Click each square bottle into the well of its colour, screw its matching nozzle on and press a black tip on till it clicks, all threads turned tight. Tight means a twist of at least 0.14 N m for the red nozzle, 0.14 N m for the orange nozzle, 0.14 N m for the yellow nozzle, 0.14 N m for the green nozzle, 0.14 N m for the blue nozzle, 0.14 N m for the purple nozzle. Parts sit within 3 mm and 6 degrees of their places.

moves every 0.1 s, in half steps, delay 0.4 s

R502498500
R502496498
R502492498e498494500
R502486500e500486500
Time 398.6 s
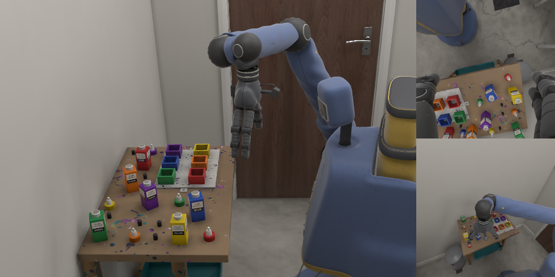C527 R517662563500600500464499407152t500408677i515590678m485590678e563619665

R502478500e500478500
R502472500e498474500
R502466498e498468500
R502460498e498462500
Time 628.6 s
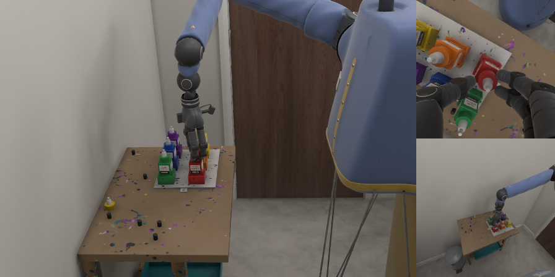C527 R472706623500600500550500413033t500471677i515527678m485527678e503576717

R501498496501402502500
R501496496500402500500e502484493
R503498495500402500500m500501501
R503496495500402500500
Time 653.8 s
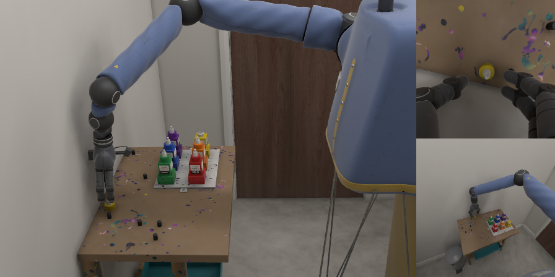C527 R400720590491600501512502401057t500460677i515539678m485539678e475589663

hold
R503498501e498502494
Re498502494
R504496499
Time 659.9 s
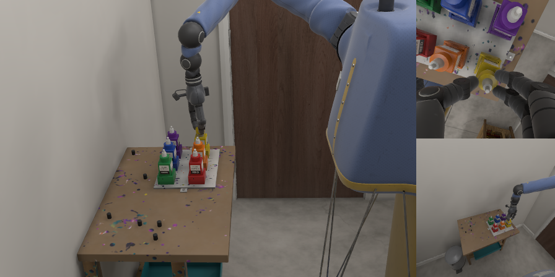C527 R477704668506600500480501598024t500477675i515524677m485523677e533575745

R504506499
R501506497t500513496m500488496
R501506497500504500500
R503506497500526500500
R501510497500554500500
R501510497500576500500e508520512
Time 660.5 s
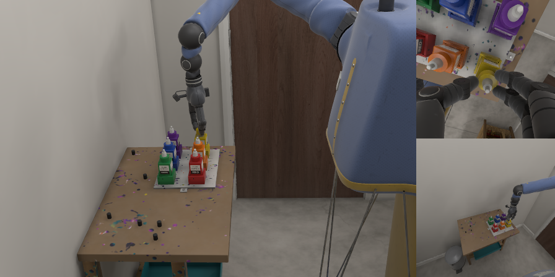C527 R477705668506600500480501598024t500477675i515524677m485523677e533576745

R501508497500592500500e510520511
R501508497500598500500e514524517
R501508497500600500500e514528517
R501508497500600500500e517526520
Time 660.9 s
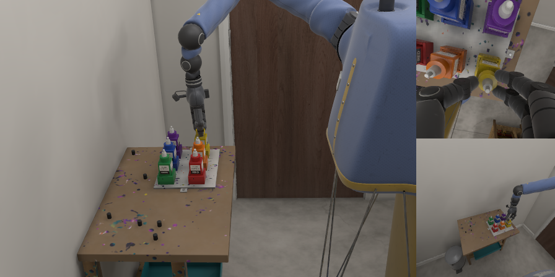C527 R476706668505600499506501600024t500477676i515524677m485523677e534578747

R501508497500600500500e516526518
R502508499500600500500e516524516
R502508499500600500500e513522515
R502508499500600500500e513520515
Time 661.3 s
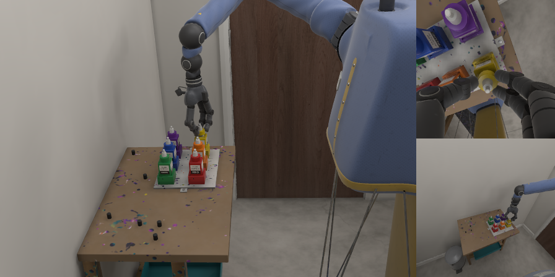C527 R476706668503600496569501572024t500477675i515524677m485523677e537581750

R502508499500598500500e510520511
R502508499500598500500e507520508
R502508499500600500500e504514505
R502508499500598500500
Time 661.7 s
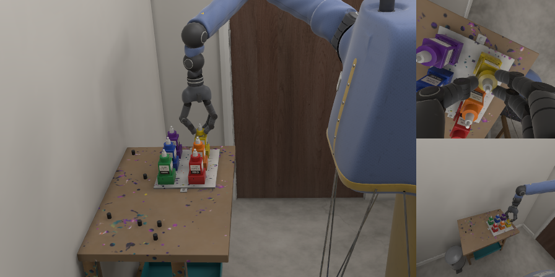C527 R476706668500600494600501509024t500477676i515524677m485523677e539584752

R502508499500596500500
R502508499500596500500e496514499
R504508499500596500500e496508499
R503508497500594500500e493508498
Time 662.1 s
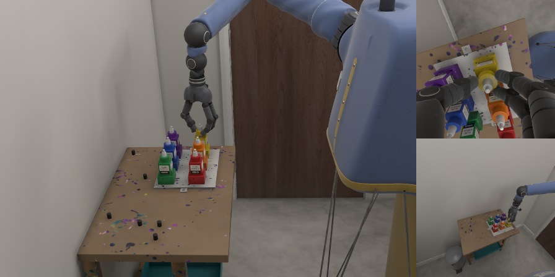C527 R476706669496600496581501442024t500477676i515524677m485523677e540586753

R503508497500594500500e491510497
R504508499500596500500e491510497
R504508499500596500500e487510494
R503508497500594500500e487508494
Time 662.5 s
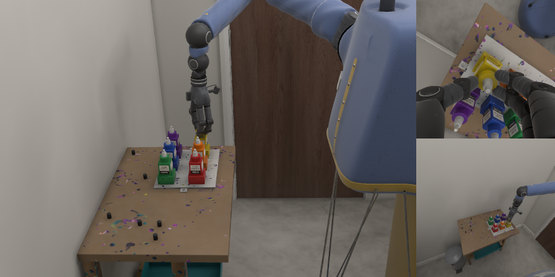C527 R476706669494600499534501406024t500477676i515524677m485523677e540587753

R503508497500594500500e487510494
R503508497500596500500e487510494
R503508497499598498500e487508494
R503508497499596498500e489490491
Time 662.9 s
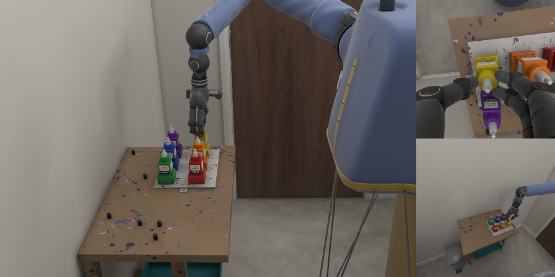C527 R477706669495600503459500409024t500477676i515524677m485522677e537587751

R503508497500590500500e487484485
R503508497500568500500e493490492
R502508499500534500500e497502497
R502508499e501508502
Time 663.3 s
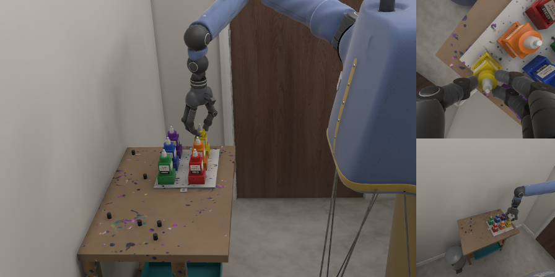C527 R477706669498600505414501448024t500477676i515524677m485522677e534587750

Re501510504
hold
R502506499t500507498i500494499m500494499
R502502499t500501500i500499500m500499500
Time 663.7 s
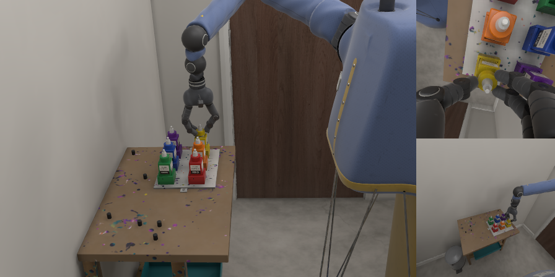C527 R477706669500600505400501493024t500477676i515524677m485522677e533583748

R502500499500494500500t500499500i500502500m500501500
R502498499500484500500t500497500i500503500m500503500
R502496499501470502500
R501496497501456502500
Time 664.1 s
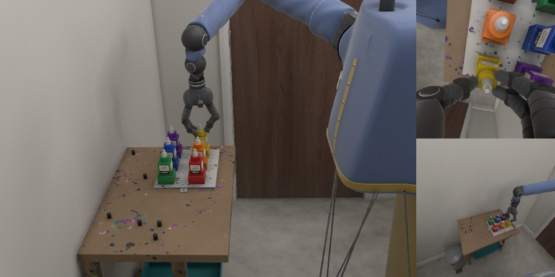C527 R477706669500600505400501493025t500476676i515524677m485523677e533584748

R501496497501438502500e511498507
R502496499501420502500i500499500
R500496500501408502500t500499500m500501500e519500513
R499496498501406502500
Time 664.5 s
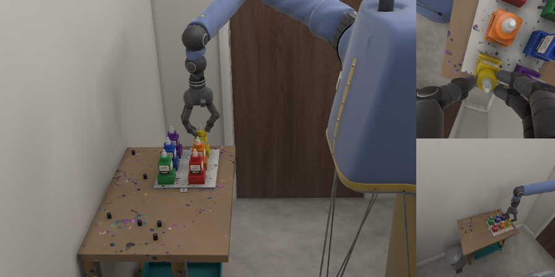C527 R477706669499600505404500473030t500473676i515527677m485525677e534584748

R499496498503406501500e516502512
R499498498503406501500t500499500
R499498498503406501500e520502515
R499498498501408502500
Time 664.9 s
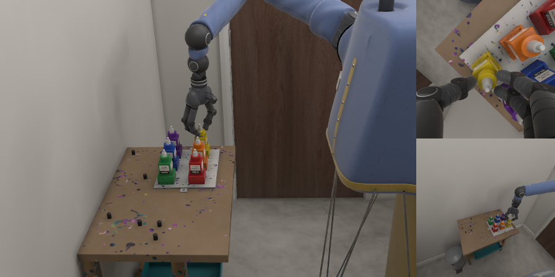C527 R476706669495600504432500427031t500473676i515527677m485526677e536583749

R499496498503408501500e516502512
R499498498503406501500
R499496496503406501500e510500505
R501498496503408501500
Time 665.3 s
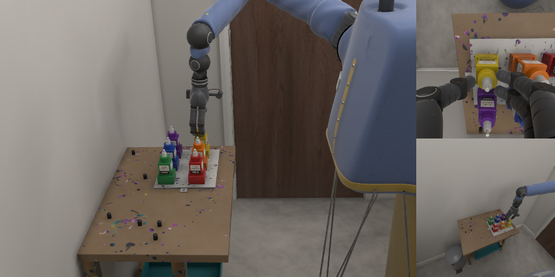C527 R476706669493600501494500400032t500472676i515527677m485526677e538583751

R501496496503406501500i500499500e508498504
R501498496503404501500
R501496496503404501500e505494503
R501498497503402503500i500498500
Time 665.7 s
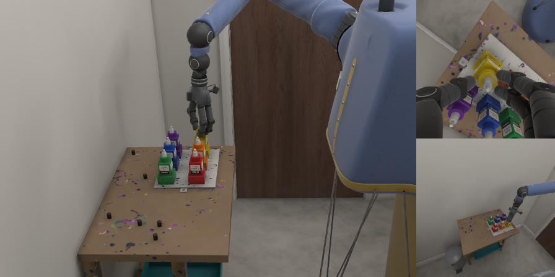C527 R475706669493600497564502423033t500472676i515528677m485526677e541582753

R501496496503402503500e499492498
R501496496503402501500
R501496496504402501500e491488492
R503498495505402503500i500497499
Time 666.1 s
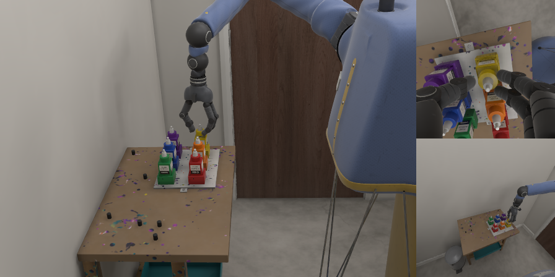C527 R475706669495600494599504484033t500472676i515528678m485526677e541581752

R504496494505402503500e491486490
R505496496504402501500
R503496497504402501500i500497499e490484489
R503498497504402501500
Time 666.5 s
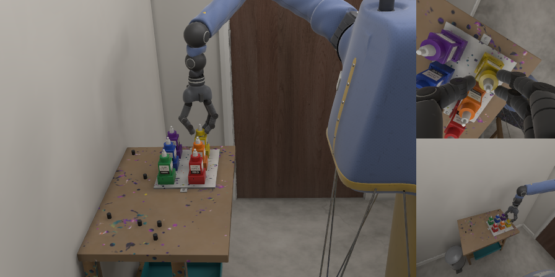C527 R475706668498600494589504545033t500472676i515528678m485527677e540579751

R505496496505402503500e494512500
R506496498505408503500i500499500
R504498499503420501500
R504498499503452501500
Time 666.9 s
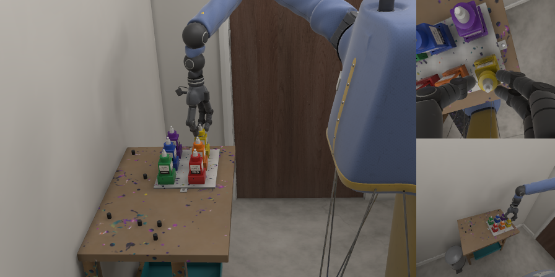C527 R476706668500600497530503595032t500472676i515526677m485527677e536575747

R503498497502482499500i500501500
Ri500502500m500501500
hold
hold
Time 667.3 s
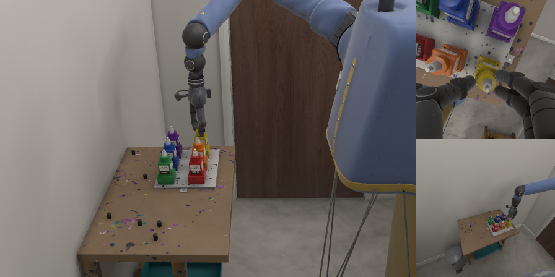C527 R476705668500600500476500597032t500472676i515525677m485527677e535576747

Rt500499501i500501501m500501501
Ri500501501
R502498499
hold
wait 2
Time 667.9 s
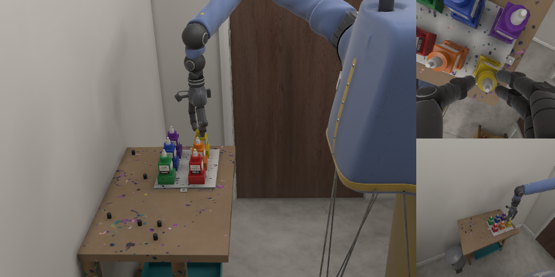C527 R476706668500600500474500597035t500471677i515528678m485528678e535576747

Rt500506500i500495500m500495500
hold
Rt500506500i500495500m500494500
Rt500501500i500495500m500494500
Rt500504498i500497499m500497499
Rt500510497i500494498m500494498
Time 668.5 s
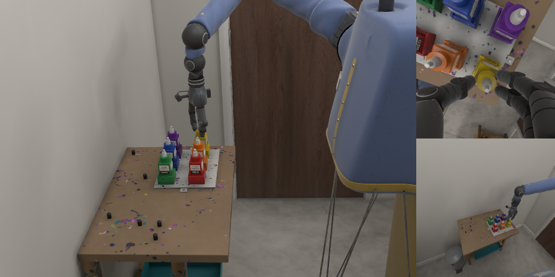C527 R476706668500600500474500597029t500474677i515525678m485525678e535576747

Rt500515494i500491496m500491496
Rt500515495i500490497
R501498497501514502500t500515495i500490497m500490497
R502500499501540502500m500490497
R502504499500566500500
R500506500500586500500i500490497e499516504
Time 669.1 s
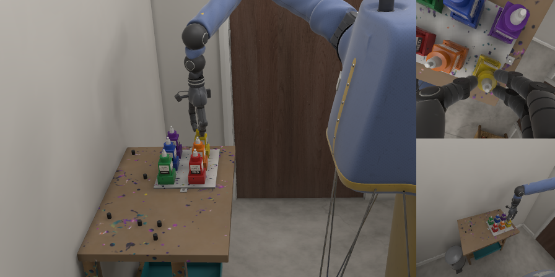C527 R476706668500600500474500597024t500476677i515523678m485523678e535576747

R500506500500596500500
R502506499500600500500e502516506
R502506499500600500500
R503506501500600500500e502516506
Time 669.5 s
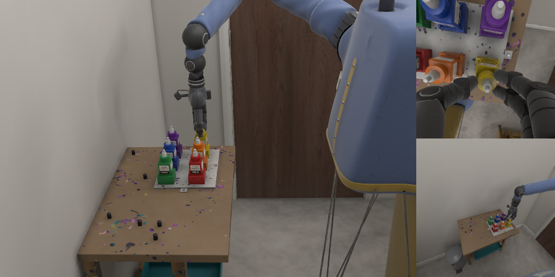C527 R476706668500600500517500599024t500476676i515523678m485523678e535578747

R503506501500600500500
R503506501500600500500
R503506501500600500500e501516504
R503506501500602500500
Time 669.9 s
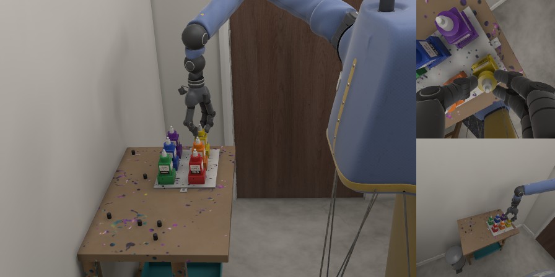C527 R476706668500600500572500570024t500476676i515523678m485523678e535579748

R504506501500602500500
R504506501499600498500e501516504
R504506501499600498500
R504506501502600499500
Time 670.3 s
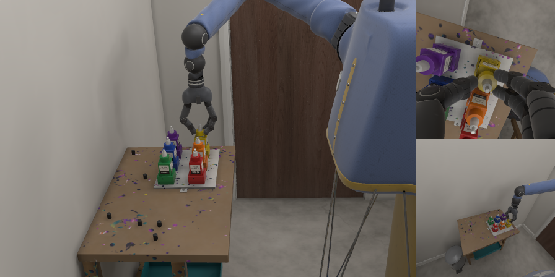C527 R476706669500600500600500505024t500476676i515523678m485523678e536582749

R504504501502600499500e502516506
R504506499500600500500
R506506498500600500500e504514507
R506504498500600500500
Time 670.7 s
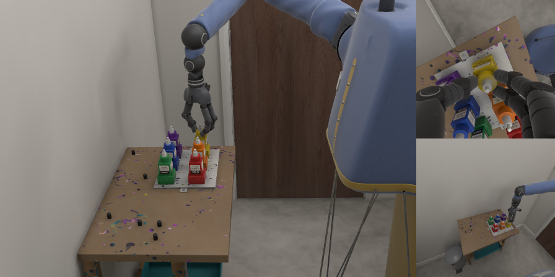C527 R476706669500600500571500430024t500476676i515523678m485523678e536585750

R504506499500600500500e504512507
R506506498500600500500
R505504496499600498500
R503506497499600498500e501514504
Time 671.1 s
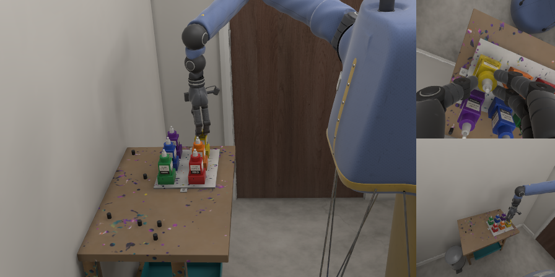C527 R476706669500600500507500400024t500476676i515523678m485523678e537586751

R503506497500600500500
R503504497500600500500e504512505
R503506497500596500500
R503506497500590500500
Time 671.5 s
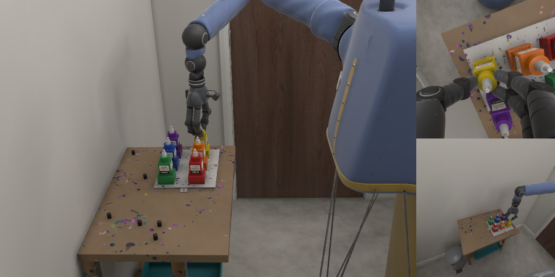C527 R477707669500600500439500421024t500477676i515523678m485523678e537588751

R503504497500568500500e504510505
R501506497500534500500
hold
hold
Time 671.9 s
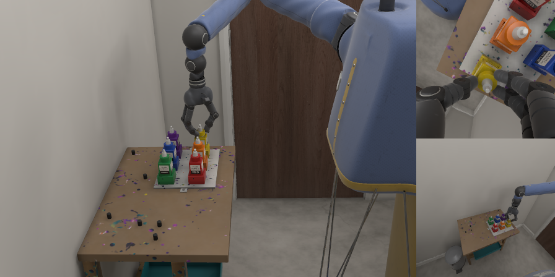C527 R477707669500600500403500478024t500476676i515523678m485523678e537590752

R501502497t500511497i500492498m500492498
R501498497500498500500t500504499i500497499m500497499
R501496497500488500500t500499500i500501500m500501500
R502494499500476500500t500498500i500502500m500502500
